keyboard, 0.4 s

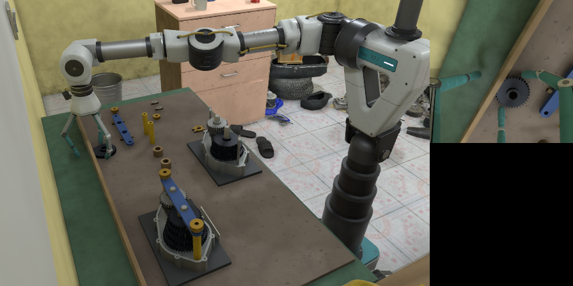R -366 685 929, 0 100 0, 89 0 45, 91, tips 0 -51 199, 45 26 199, -45 26 199. Base. Camera 1563, 1 57 82, 100 -1 0

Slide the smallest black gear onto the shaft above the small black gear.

> d3 f2 w2 x1
